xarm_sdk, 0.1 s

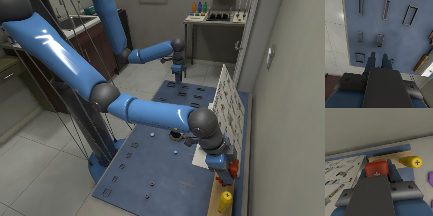R 751 -268 1023, 43 1 -90, -1 -100 -1, 46. L 424 274 953, 0 0 -100, -1 -100 0, 22. Base. Camera 691 -586 1566, -31 67 -68, 93 35 -8
right.set_servo_cartesian([750.6, -268.1, 1022.8, -179.3, -25.7, -1.0])
right.set_gripper_position(417)
left.set_servo_cartesian([424.2, 274.4, 952.9, 180.0, -0.1, -0.5])
left.set_gripper_position(199)
base.move(0.0, 0.0, 0.0)

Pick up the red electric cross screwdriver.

right.set_servo_cartesian([750.9, -268.1, 1037.4, -179.3, -25.8, -1.0])
right.set_gripper_position(306)
left.set_servo_cartesian([424.1, 274.4, 953.0, 180.0, -0.1, -0.5])
base.move(-0.1, 0.1, 0.0)
